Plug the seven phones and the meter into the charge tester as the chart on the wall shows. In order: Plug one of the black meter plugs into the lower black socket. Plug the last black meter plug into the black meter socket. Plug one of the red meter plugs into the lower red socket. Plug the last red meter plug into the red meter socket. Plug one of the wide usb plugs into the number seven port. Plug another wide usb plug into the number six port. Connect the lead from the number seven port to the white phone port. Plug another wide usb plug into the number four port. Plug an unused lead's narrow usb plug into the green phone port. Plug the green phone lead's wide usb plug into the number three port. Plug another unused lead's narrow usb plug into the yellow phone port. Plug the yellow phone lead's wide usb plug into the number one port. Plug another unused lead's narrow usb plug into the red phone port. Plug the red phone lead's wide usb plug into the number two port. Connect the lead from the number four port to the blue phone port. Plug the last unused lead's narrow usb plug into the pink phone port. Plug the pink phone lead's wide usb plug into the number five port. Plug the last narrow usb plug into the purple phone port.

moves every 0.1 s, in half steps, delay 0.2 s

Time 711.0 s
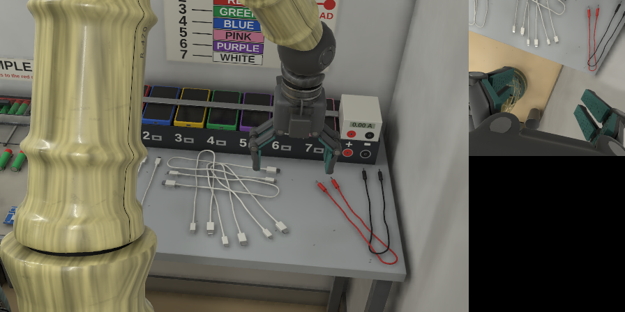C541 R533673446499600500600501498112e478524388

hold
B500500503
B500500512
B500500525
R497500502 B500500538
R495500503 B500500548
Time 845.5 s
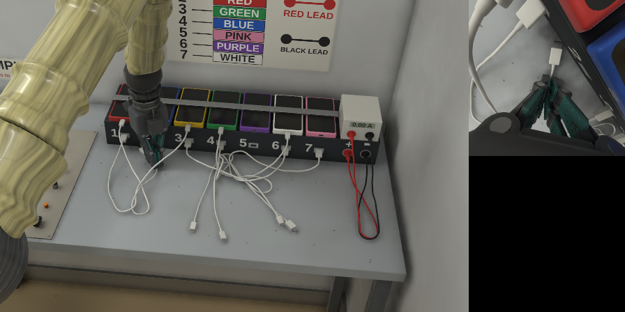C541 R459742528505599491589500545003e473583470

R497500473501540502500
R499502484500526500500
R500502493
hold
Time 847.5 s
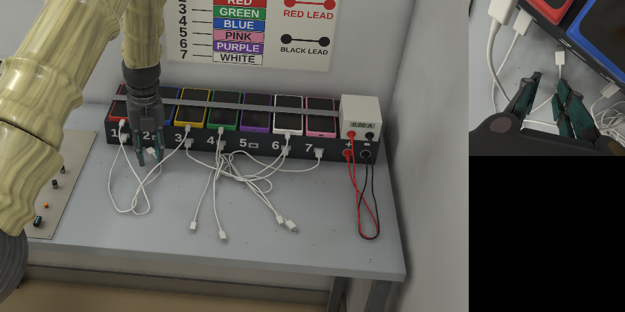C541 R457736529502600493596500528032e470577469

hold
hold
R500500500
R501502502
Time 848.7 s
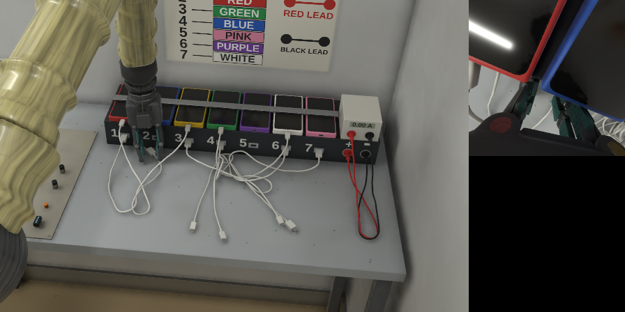C541 R456742535506599490599495510032e463585474

hold
hold
hold
hold
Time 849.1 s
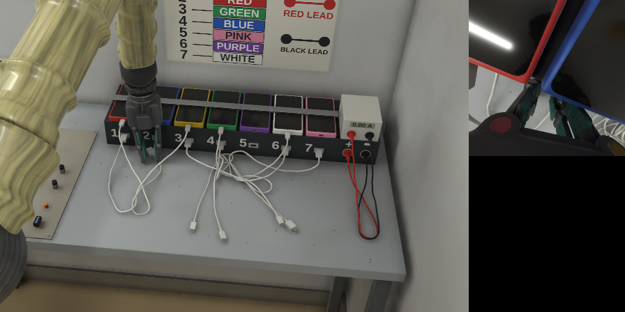C541 R456743535506599491599495510021e463585474

hold
R501502497500500500500
R501500490
R506498480499500503500
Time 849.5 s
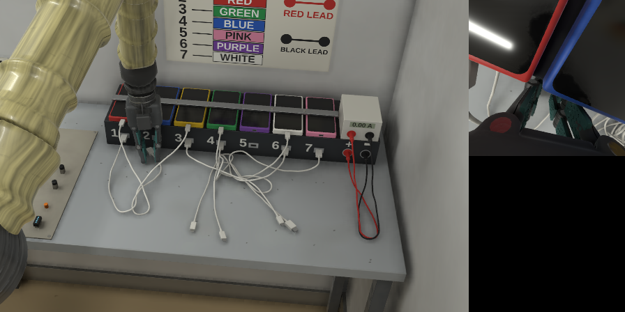C541 R456743534505599491599496511020e464585474

R511498472499502506500
R509498473500502507500
R506498480
hold
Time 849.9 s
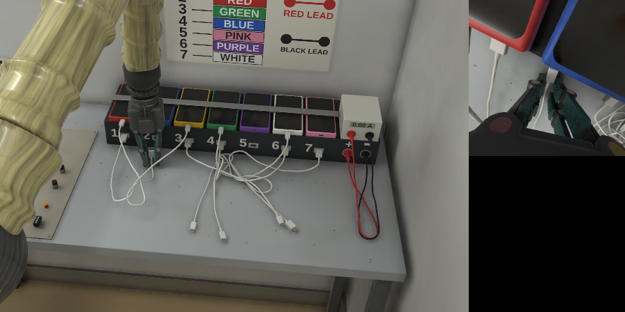C541 R458742529502600490599499510015e468583472

hold
R499500498
hold
hold
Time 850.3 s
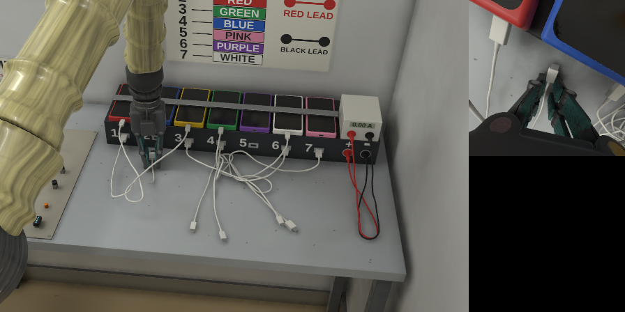C541 R458742528502600490599499510015e469582471

hold
hold
R500490500500502500500
R500478500500504500500
R499466506498512501500
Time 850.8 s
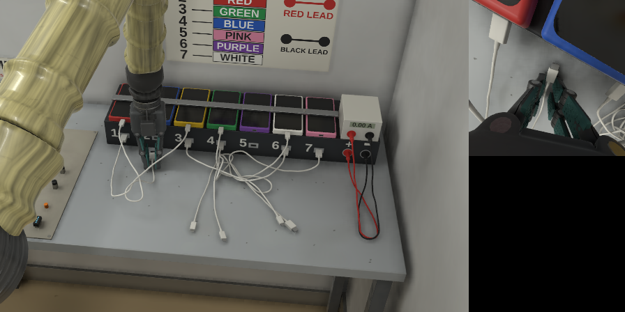C541 R458742528501600490600499509015e469582471

R500464512497520499500
R500476514499520498500
R499492513499514498500
R500498507
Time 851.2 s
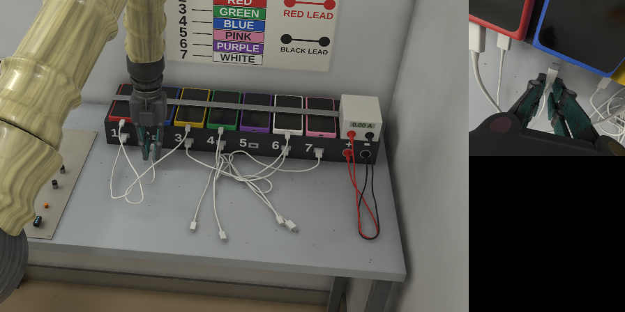C541 R458735530501599489600499498015e468578469

R501498502500502500500
hold
R500500500
hold
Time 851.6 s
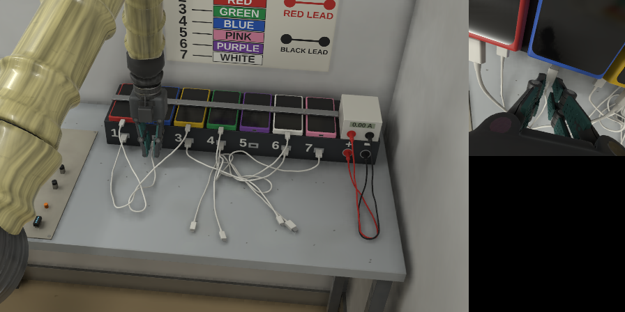C541 R458735531501599489600499495015e467578470

hold
R502498506497502499500
R502498511493502500500
R501500513
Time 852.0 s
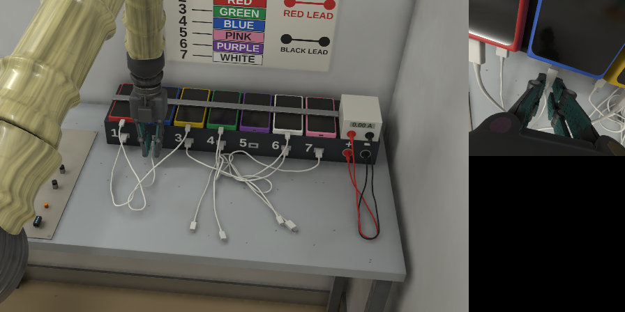C541 R458735532501599488600499494015e467579470

R500502514
R499500513
R500500514
R501500516
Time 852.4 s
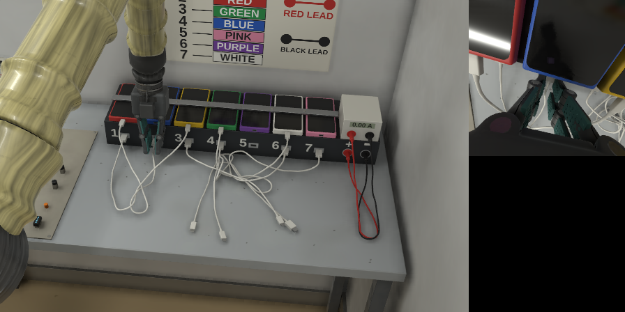C541 R459735534501599485600499494015e467581471

R502500518
R501500516
hold
R499500503
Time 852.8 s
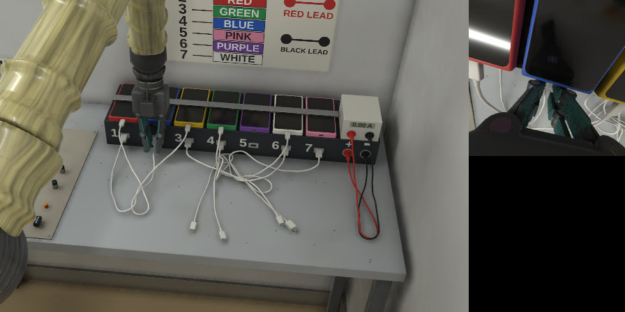C541 R459735536500599485600499494015e468582472

R498500497
R500500496
hold
R498498497
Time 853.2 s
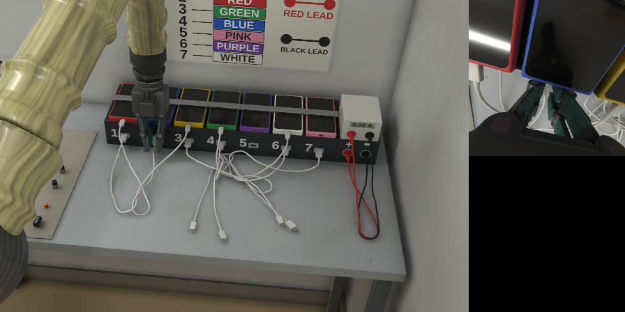C541 R459735536501599486600498494015e467581472

hold
R498498497500498500512
R499500498
R500500500
R501492502
R501482497500498500500
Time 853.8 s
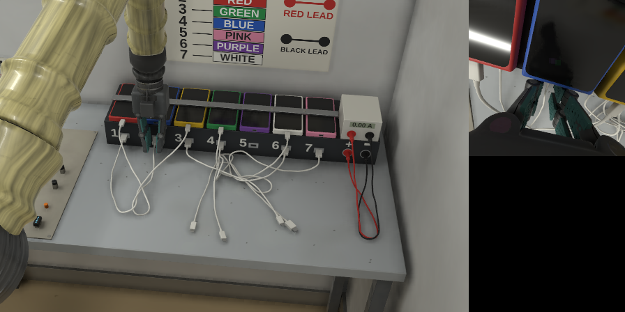C541 R459735535501599486600498495027e467582472

R503466486500488500500
R508456476500472500500
R516452466500450500500e531456464
R521454458500432500500
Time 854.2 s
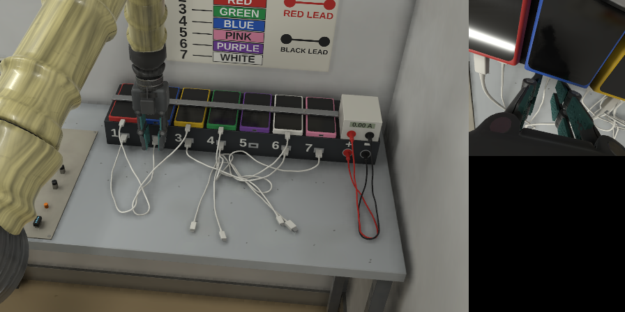C541 R460730534502599486600498501027e469576468

R526464451499420503500
R526476448499416503500
R528494447500414500500
R526508448500414500500e548490467
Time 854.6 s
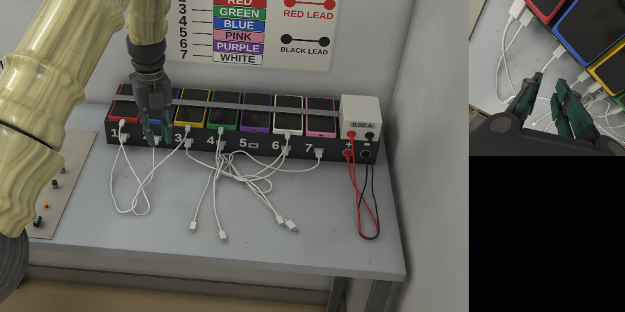C541 R464721524507599490586499552027e478567459

R526516448498414501500
R528520447498414501503
R528520447499414503500
R526520448499414503500
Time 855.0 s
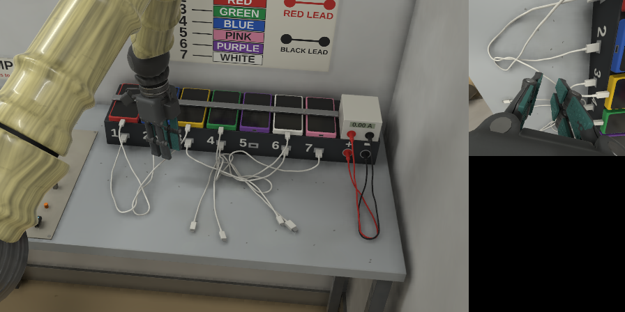C541 R470723513511599497537499593027e488565452

R526520448498414501500e561510462
R525520446498412501500
R526520448497414502500
R526518448497414502500
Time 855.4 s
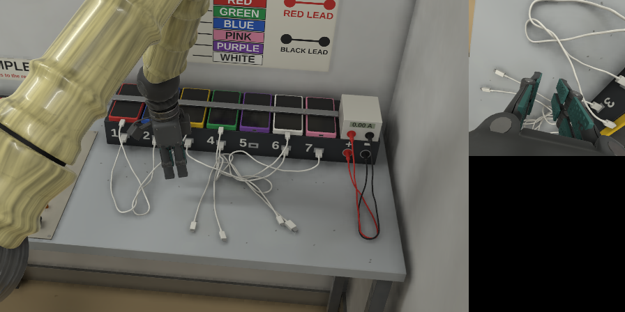C541 R476728502510599504472499596030e501567444

R525520446498414501500e559518456
R525520446498414501500e557518455
R524518452498420501500e550518459
R520516457497428499500e541514464
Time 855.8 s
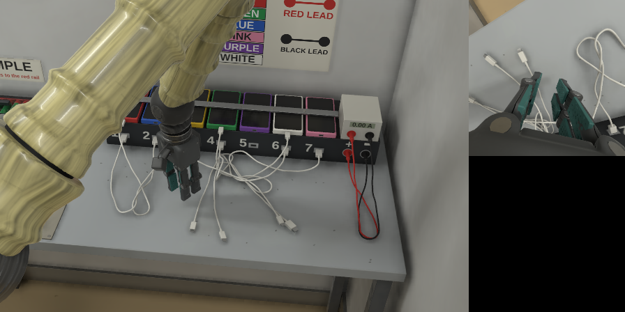C541 R482732490505600507419500559030e513570434

R515512467497446499500
R509508480498466501500
R504502491500484500500
hold
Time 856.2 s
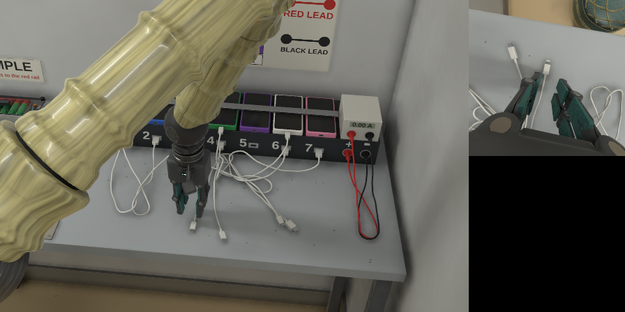C541 R486735482501600508401500515030e520573428

R500500500
hold
R500500500500500500496
R500506500502500499500
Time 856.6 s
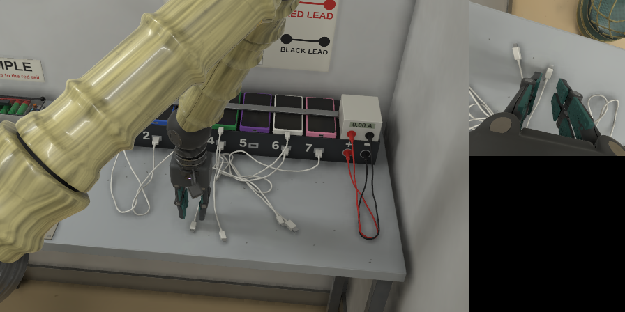C541 R487735481501600508401500511030e520573428

R500516500506500498491
R500526500509500499500
R501530497509500499500
R501524497
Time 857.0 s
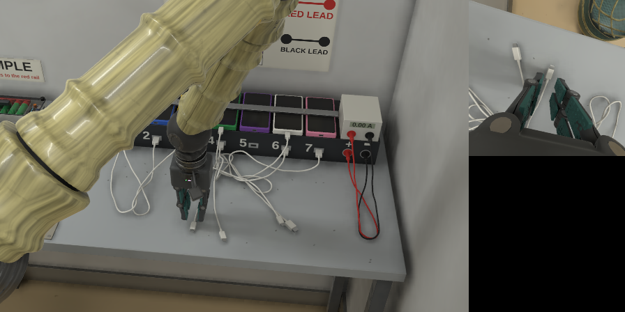C541 R487738481501599511401500511021e520575430

R500514500
R498506501
hold
R498502501500500500479
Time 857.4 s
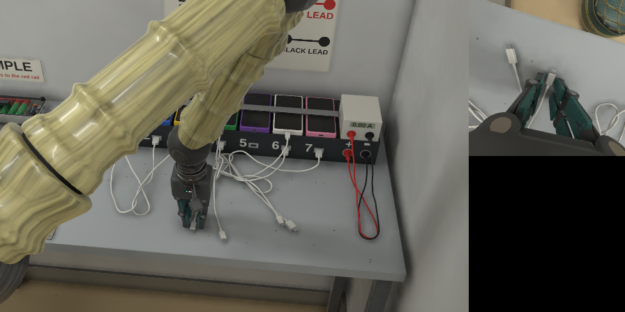C541 R487742481502599514401500511021e522578430

hold
hold
hold
hold
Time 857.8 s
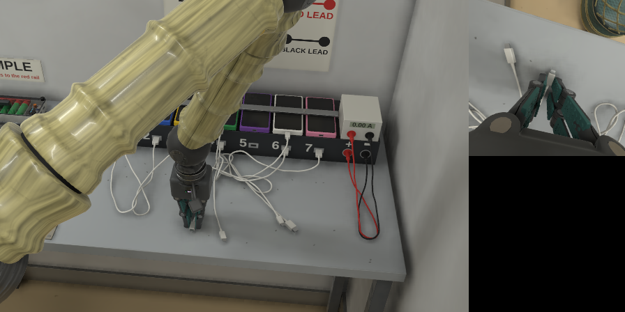C541 R487742481501599514401500511011e522578431

hold
R500492500
R497484499500502500500
R496470500500506500500
R495460503499510498500
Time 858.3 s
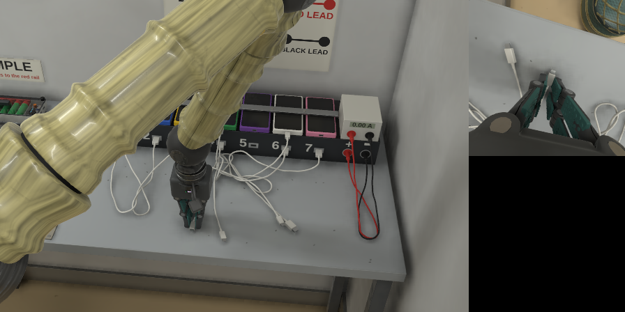C541 R487741481502599514401500511011e521577430

R491460513499526498500e491474489
R485466521500544500500
R480478529502562499500
R476484537502574499500e481502526
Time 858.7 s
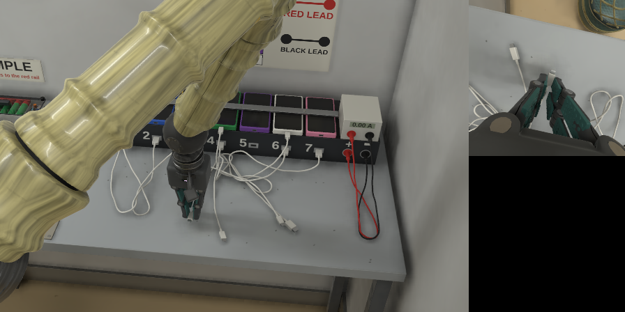C541 R485734482504599513403500526011e519571428

R472488539500578500500e478506533
R472488539500580500500e471504537
R474490538502582499500e470504538
R472490539502582499500
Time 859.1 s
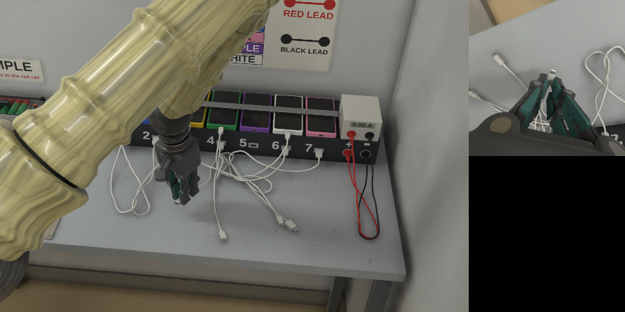C541 R480730490510599509431500573011e514572435

R472490539501580502500
R472488539501580502500e466502533
R474488538502582499500e467502530
R474490538502582499500
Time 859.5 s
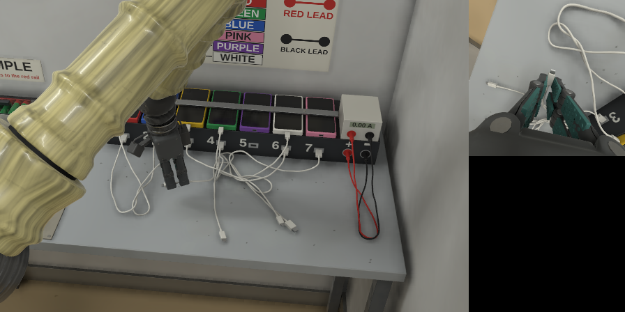C541 R475728498514599502486500599011e507572443

R472490539501582502500
R472488539501582502500
R472488539501582502500e471502525
R471488537503580501500e473504524
